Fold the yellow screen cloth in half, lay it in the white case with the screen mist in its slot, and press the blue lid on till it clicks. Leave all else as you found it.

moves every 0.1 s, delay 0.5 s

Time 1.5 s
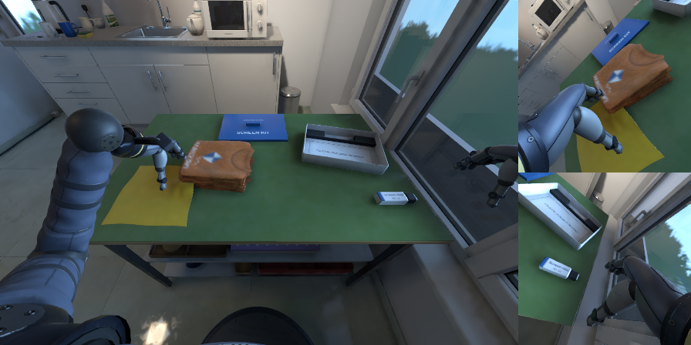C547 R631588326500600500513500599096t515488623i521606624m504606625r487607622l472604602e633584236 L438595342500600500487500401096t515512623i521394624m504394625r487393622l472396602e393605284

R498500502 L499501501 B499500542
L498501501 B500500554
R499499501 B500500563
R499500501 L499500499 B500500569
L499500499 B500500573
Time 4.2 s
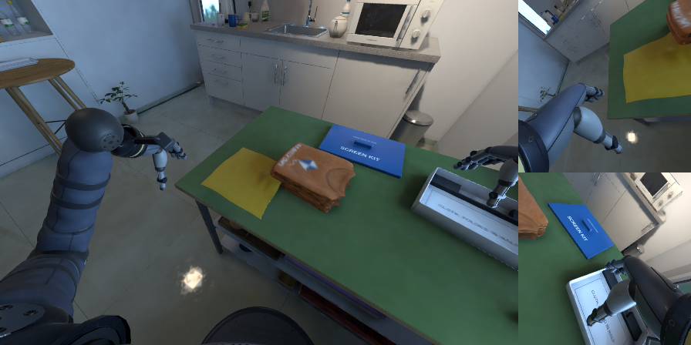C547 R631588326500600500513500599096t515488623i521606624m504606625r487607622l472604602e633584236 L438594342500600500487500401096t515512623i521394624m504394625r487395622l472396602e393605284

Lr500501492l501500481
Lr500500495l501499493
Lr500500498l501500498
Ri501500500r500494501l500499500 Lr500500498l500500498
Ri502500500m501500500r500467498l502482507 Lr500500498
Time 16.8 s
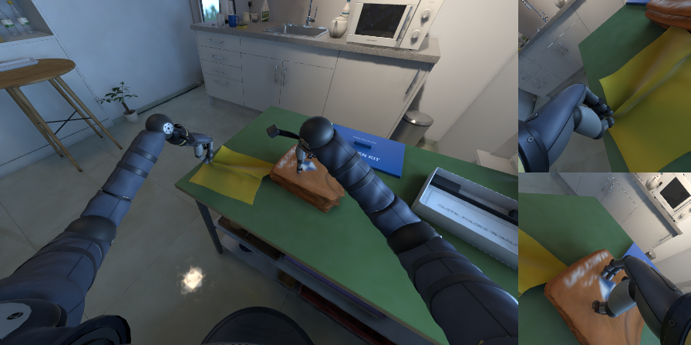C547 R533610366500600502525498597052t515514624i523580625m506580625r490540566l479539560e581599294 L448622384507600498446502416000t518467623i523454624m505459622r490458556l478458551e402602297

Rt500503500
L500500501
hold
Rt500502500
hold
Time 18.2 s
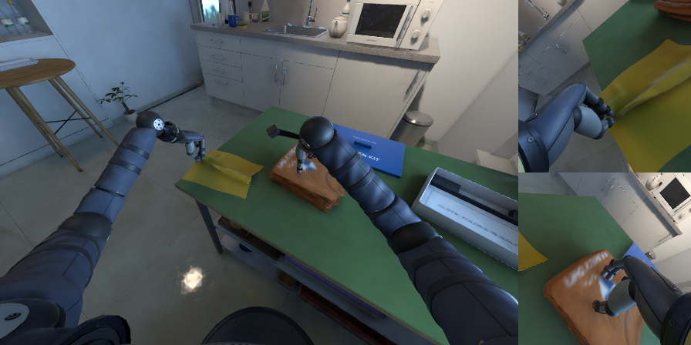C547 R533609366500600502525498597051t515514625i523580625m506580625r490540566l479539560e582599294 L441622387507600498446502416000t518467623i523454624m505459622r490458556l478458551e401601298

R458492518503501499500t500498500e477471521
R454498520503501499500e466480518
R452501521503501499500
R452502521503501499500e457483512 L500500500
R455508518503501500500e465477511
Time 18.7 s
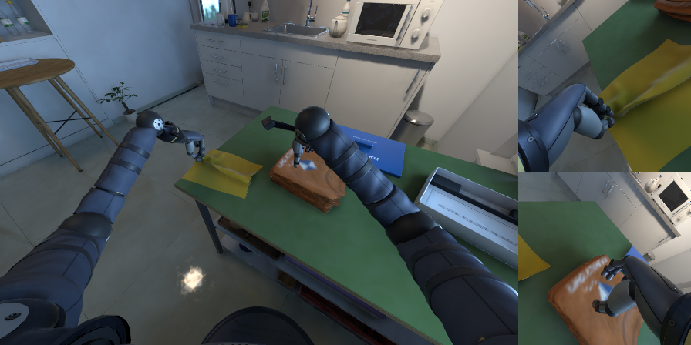C547 R526603369501600503525497597051t515514624i523580625m506580625r490540566l479539560e578591300 L441622387507600498446502416000t518467623i523454624m505459622r490458556l478458551e401601298

R462515516503501500500e471476509
R477527510502501500500e485486504
R490536504e497496501
R498534501e503502499
R501526500e503500500
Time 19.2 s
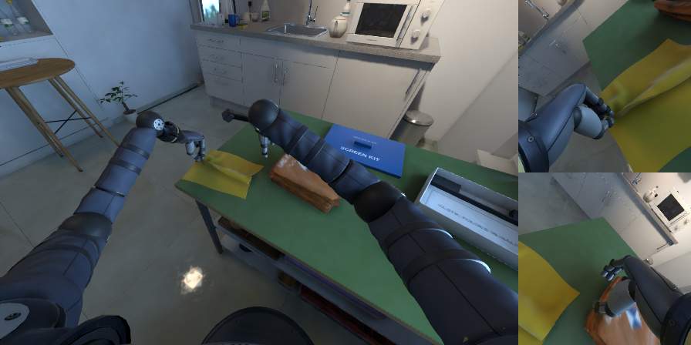C547 R501604380503600508527492596052t515513624i523580625m506580625r490540566l479539560e558580308 L441622387507600498446502416000t518467623i523454624m505459622r490458556l478458551e402601298

R501519500e503499500
R500513500e501500500
R500507500e501500500
hold
hold
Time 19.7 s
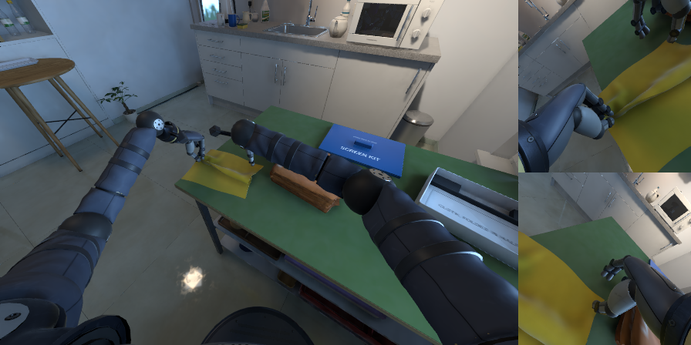C547 R495620383503600509528490595052t515513624i523580625m506580625r490540566l479539560e554576309 L441622387507600498446502416000t518467623i523454624m505459622r490458556l478458551e401601297

hold
R502502507e498494501 L500500500500496500500
R503502513e494490502 L500500500500491500500
R503502517e492492501 L500501500500488500500
R503502517t501504500 L500501501500487500500
R503502518 L500500501500489500500
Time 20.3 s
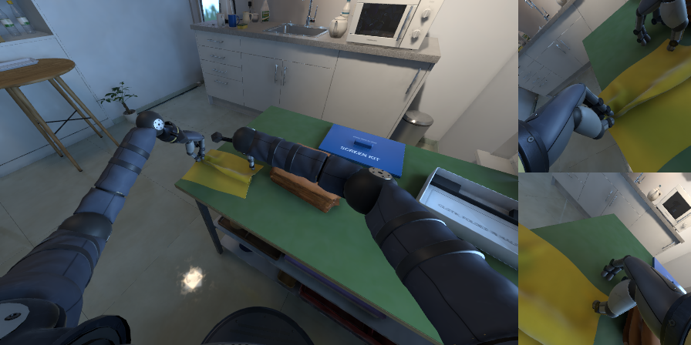C547 R495623383503600509528490596052t514513624i523580625m506580625r490540566l479539560e554576309 L441622387507600498446502416000t518467623i523454624m505459622r490458556l478458551e401601298

R502502517t502505500 L501500500500491500500
R502502517t502506500
R501502517t502506500
R501502517t502506500
R501502515
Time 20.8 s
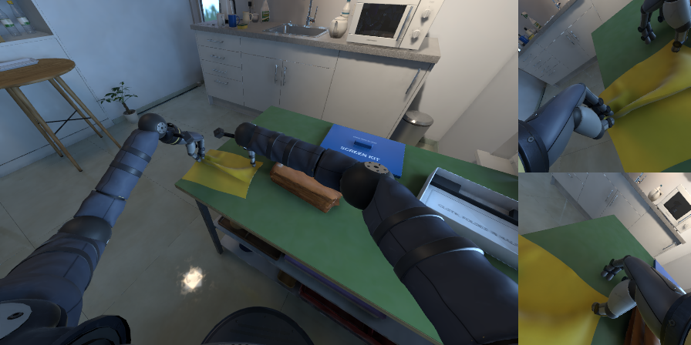C547 R496623390503600509528491596056t514510624i523580625m506580625r490540566l479539560e549572310 L441622387507600499462502407000t518467623i523454624m505459622r490458556l478458551e401602296

R500502509t501505500
R500502504t501505500
L500500501
hold
hold
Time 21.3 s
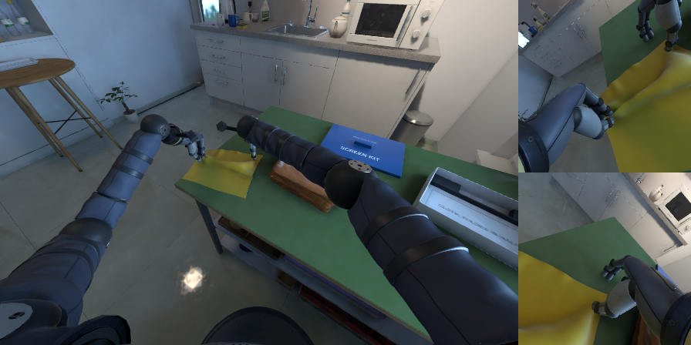C547 R496623399503600508528491596053t515513624i523580625m506580625r490540566l479539560e539570309 L441622387508600500468502405000t518467623i523454624m505459622r490458556l478458551e402603296

hold
R500491499
R499480496t500502500
R495479482500500502500t500499500
R492486466499500503500t499497500e534498505
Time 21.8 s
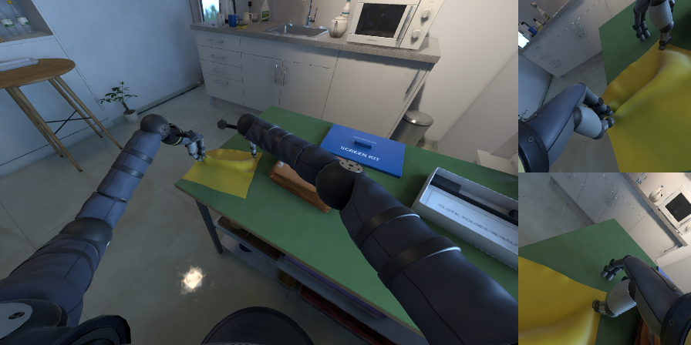C547 R496623400503600509528491596051t515514624i523580625m506580625r490540566l479539560e538570308 L441622387508600500468502405000t518467623i523454624m505459622r490458556l478458551e402603296

R491492457498500504500t499497500e534497504
R491497454497499504500e531495502
R491503455496499504500e525499500
R491507460496499504500t500499500
R494514474
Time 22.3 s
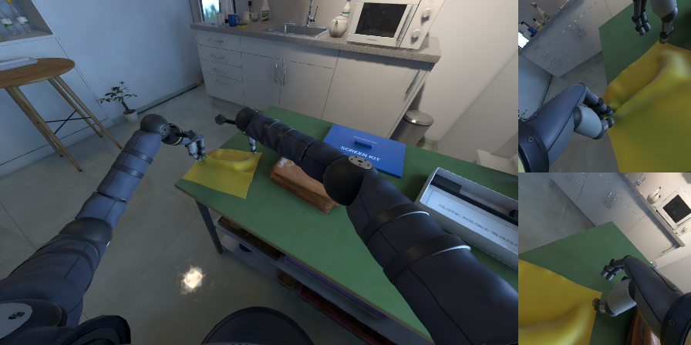C547 R495616395501600509528491596049t516516624i523580625m506580625r490540566l479539560e548568310 L441622387508600500468502405000t518467623i523454624m505459622r490458556l478458551e402603296

R498520490
R499520498
R499515500
R500507500
hold
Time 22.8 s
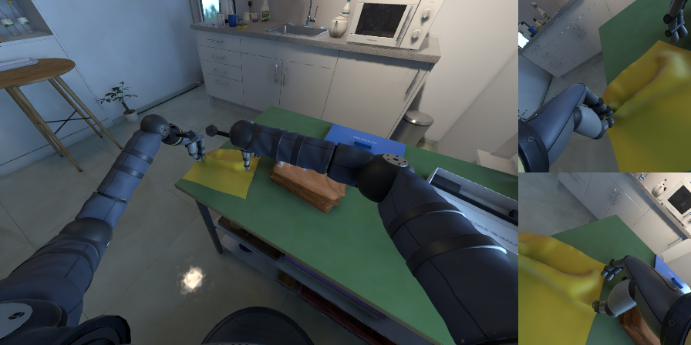C547 R490617372494600505527497596052t515514624i523580625m506580625r490540566l479539560e559570310 L441622387508600500468502405000t518467623i523454624m505459622r490458556l478458551e402603296

hold
Rt500504500i500496500m500496500
Rt500505500i500495500m500495500
Rm500495500
Rt500505500i500496500m500495500
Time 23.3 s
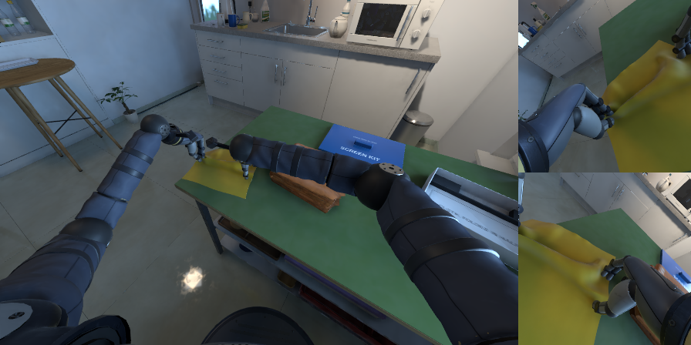C547 R489624371494600504527498596052t515514624i523580625m506580625r490540566l479539560e559573310 L441622387508600500468502405000t518467623i523454624m505459622r490458556l478458551e402603296

Ri500496500m500495500
Rt500505500i500496500m500495500
Rt500501500i500496501m500495500
Ri500496501m500495500
Ri500495500m500495500
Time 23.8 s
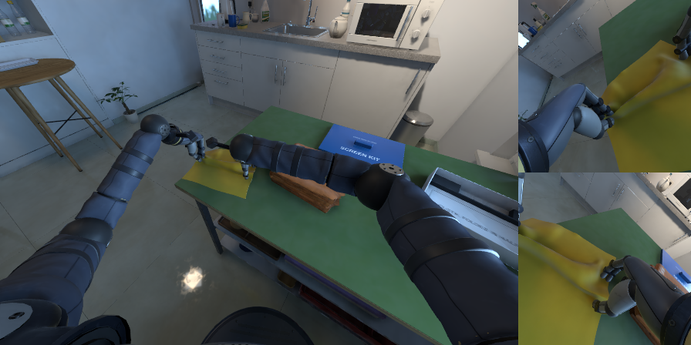C547 R489624371494600504527498596046t515515625i523575625m506575625r490540566l479539560e559573310 L441622387508600500468502405000t518467623i523454624m505459622r490458556l478458551e402603296

Rt500501500i500493500m500495500
Ri500494500m500495500
Ri500494500m500494500
Ri500493500m500494500
Ri500494500m500494500
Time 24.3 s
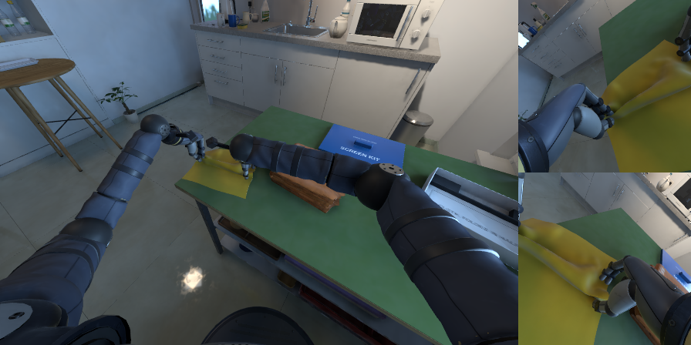C547 R489624371494600504527498596039t515514625i523569626m506568625r490540566l479539560e559573310 L441622387508600500468502405000t518467623i523454624m505459622r490458556l478458551e402603296

Ri500493500m500494500
Ri500493500m500494500
Ri500493500m500494500
Ri500492498m500494499
Rm500494499
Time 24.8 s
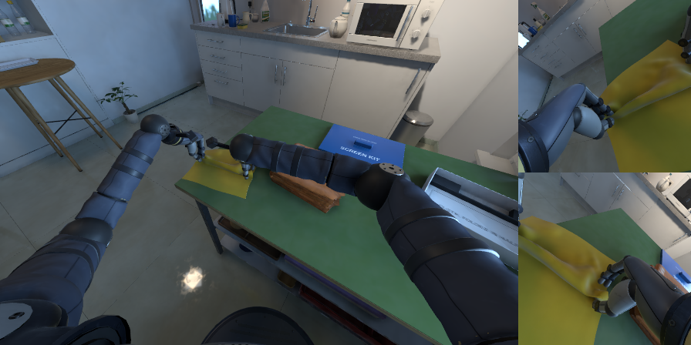C547 R489624371494600504527498596030t515514625i523558626m507560626r490540566l479539560e559573310 L441622387508600500468502405000t518467623i523454624m505459622r490458556l478458551e402603296

Rm500494500
Rm500495500
Rt500513499i500499500m499497499l500500499
Rt501527495i498494498m498492495r500500497l500500497
R500501499t503538489i496489495m498487492l501500497
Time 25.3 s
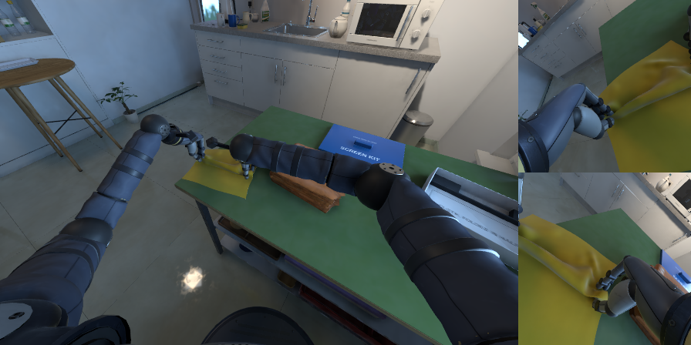C547 R489624371494600504527498596019t515515625i523545624m507552625r490540566l479539560e559573310 L441622387508600500468502405000t518467623i523454624m505459622r490458556l478458551e402603296

R500500500t503534488i495489494m498486492r500500497
R500499500t503531488m499487493r500500497l501501497
Rt503531488m498488493
R500499499t503531487r500500497
Rt503532487r500500497l500500498
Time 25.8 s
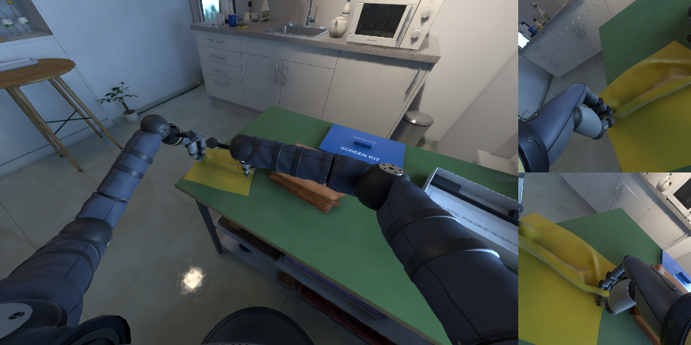C547 R489624371494600504527498596000t515528624i522542623m505545623r490540564l479539558e559573310 L441622387508600500468502405000t518467623i523454624m505459622r490458556l478458551e402603296

R501498500l500500498
R501496500r500501497l500500498 L500499500
R500490500l500501498 L500493500
R500484500 L500485499
R500479500r499501499e500486503 L500480499
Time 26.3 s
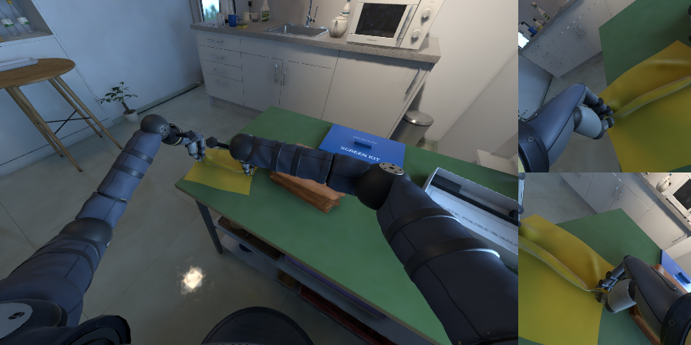C547 R489623371494600504527498596000t516530623i523543623m506542623r490540560l479540554e559573310 L441622387508600500468502405000t518467623i523454624m505459622r490458556l478458551e402603296

R500478500l500501499 L500479500
R500481500r500501499 L500482500
R500485500r500502499 L500485500
R500492500 L500491500
R500497500
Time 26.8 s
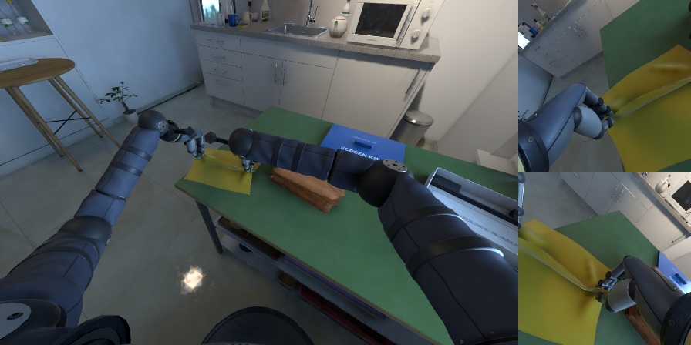C547 R489617371494600504527498596000t516530624i523544623m506542623r490541557l478541552e559569310 L441617387508600500468502405000t518467623i523454624m505459622r490458556l478458551e401601297

hold
hold
hold
hold
hold
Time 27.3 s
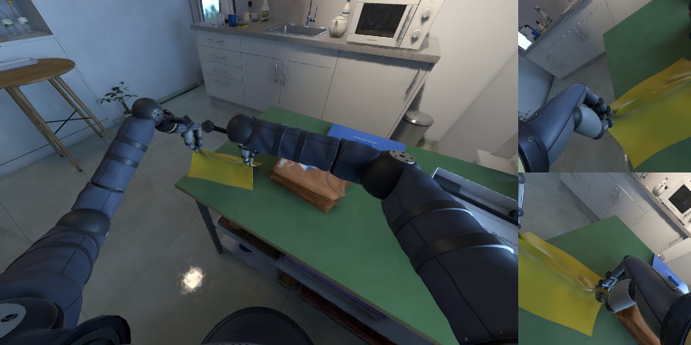C547 R489610371494600504527498596000t516530624i523544623m506542623r490543556l478542551e559566311 L441610387507600500468502405000t518467623i523454624m505459622r490458556l478458551e401598299

L500499499
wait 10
R500489500 L500489500
R501477500 L500477500
R501467499 L500467500
R501464499 L500463499
R500462500e498473502 L500462500
R500462500e498464500 L500462500
R500462500e500459498 L500462500
R500463500e499460496 L500463500
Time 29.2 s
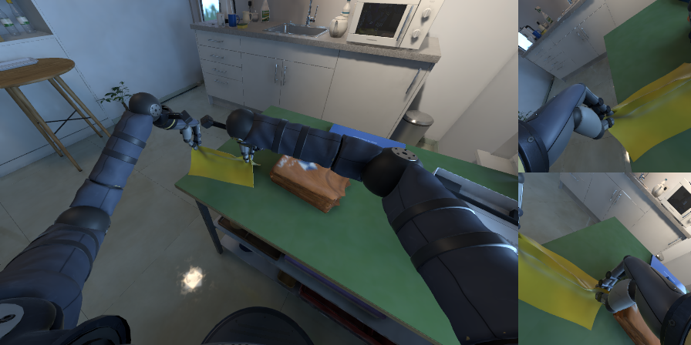C547 R490604371494600504527498596000t516530624i523544623m506542623r490543556l478542551e560562311 L441604387508600500468502405000t518467623i523454624m505459622r490458556l478458551e401595302

R501469500e498468496 L500470500
R500478499e497479497 L500478500
R500488500 L500489500
L500496500
hold
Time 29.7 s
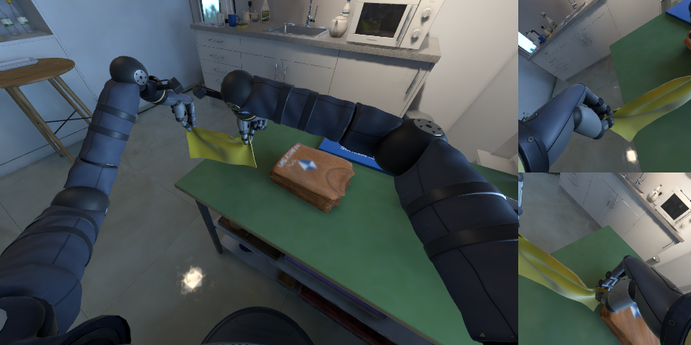C547 R490584371494600504527497596000t516530624i523544623m506542623r490543556l478542551e559543311 L441583387508600500468502405000t518467623i523454624m505459622r490458556l478458551e403584309

hold
hold
hold
hold
hold
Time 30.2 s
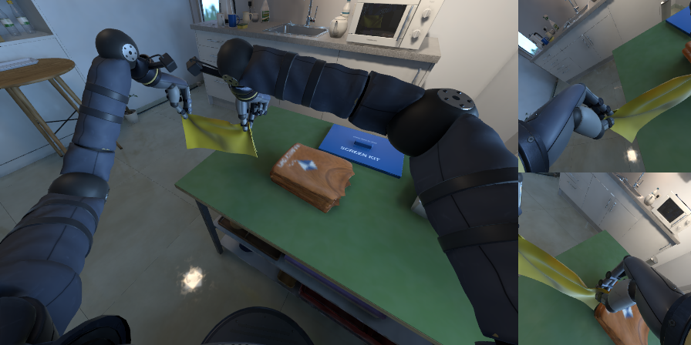C547 R490576371494600504527498596000t516530624i523544623m506542623r490543556l478542551e559538310 L441575387508600500468502405000t518467623i523454624m505459622r490458556l478458551e404581311

hold
hold
hold
hold
B500500497
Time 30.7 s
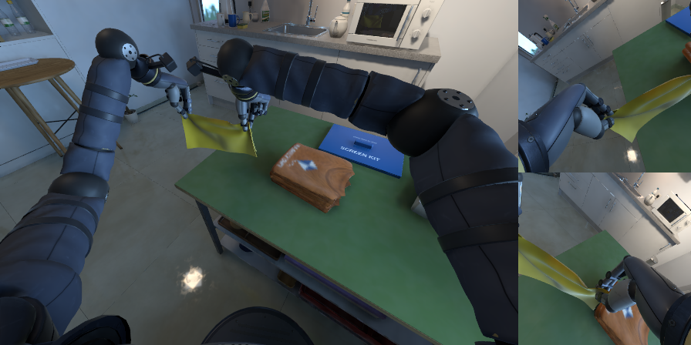C547 R490576371494600504527498596000t516530624i523544623m506542623r490543556l478542551e559538310 L441575387508600500468502405000t518467623i523454624m505459622r490458556l478458551e404581311

B500500490
B501500478
L502500500 B501500466
R503500500 B501500455
L503500500 B502500446
B502500438
R501500500500501500500 B502500431
